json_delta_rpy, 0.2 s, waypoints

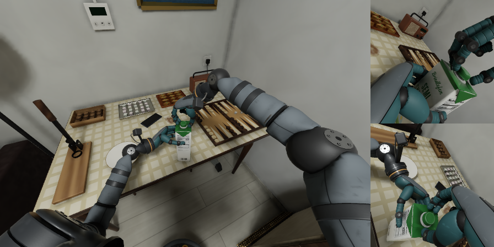R 480 173 240, 0 0 -100, 10 99 0, 38, tips 15 20 124, 23 73 126, 6 73 125, -10 40 66, -21 39 60. L 478 180 158, 33 -93 -17, -94 -34 0, 61, tips 16 -8 124, 21 -84 126, 4 -85 126, -13 -85 122, -27 -84 109. Camera 132 32 582, 69 27 -68, 36 -93 0

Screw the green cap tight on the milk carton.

{"right": {"position": {"x": -0.9, "y": -0.7, "z": -0.5}, "grip": 0.29, "thumb": {"thumb_x": 0.0, "thumb_y": 5.0, "thumb_z": 0.0}, "index": {"index_x": 0.0, "index_y": -6.0, "index_z": 0.0}, "middle": {"middle_x": 0.0, "middle_y": -5.0, "middle_z": 0.0}, "ring": {"ring_x": -0.1, "ring_y": -0.6, "ring_z": -0.5}, "little": {"little_x": 0.3, "little_y": 0.0, "little_z": 0.0}}, "left": {"position": {"x": 0.1, "y": 0.6, "z": -0.5}, "rotation": {"roll": 0.1, "pitch": 0.0, "yaw": 0.0}, "grip": 0.48, "thumb": {"thumb_x": 0.3, "thumb_y": -18.3, "thumb_z": -1.1}, "index": {"index_x": -0.4, "index_y": 9.6, "index_z": -0.3}, "middle": {"middle_x": 0.0, "middle_y": 5.3, "middle_z": -0.5}, "ring": {"ring_x": 0.1, "ring_y": 1.3, "ring_z": -0.1}, "little": {"little_x": 0.0, "little_y": 1.1, "little_z": 0.2}}}
